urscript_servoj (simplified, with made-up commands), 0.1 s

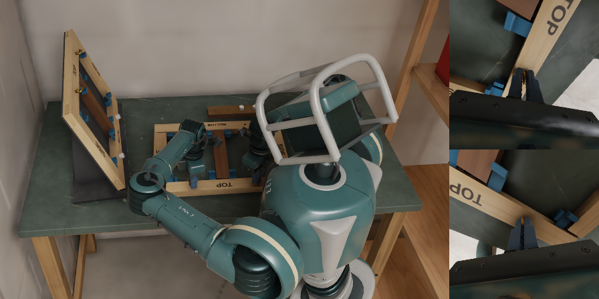R joints 74 63 -86 139 -102 89 79, 296 -211 40, 0 0 -100, -7 -100 0, 3. L joints 89 -1 -99 76 -89 81 -50, 446 -80 38, 0 0 -100, -80 60 0, 8. Torso joints 385. Base. Camera -212 761 1149, 40 -62 -67, -82 -57 4
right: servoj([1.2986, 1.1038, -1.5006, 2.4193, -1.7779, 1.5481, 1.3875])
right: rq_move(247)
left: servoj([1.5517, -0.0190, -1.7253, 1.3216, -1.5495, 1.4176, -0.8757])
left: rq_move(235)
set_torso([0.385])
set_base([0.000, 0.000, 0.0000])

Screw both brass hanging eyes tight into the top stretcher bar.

right: servoj([1.2608, 1.1067, -1.4652, 2.4131, -1.7912, 1.5598, 1.8544])
right: rq_move(243)
left: servoj([1.5489, -0.0200, -1.7241, 1.3151, -1.5516, 1.4182, -1.0328])
left: rq_move(242)
set_base([0.000, 0.000, -0.0004])
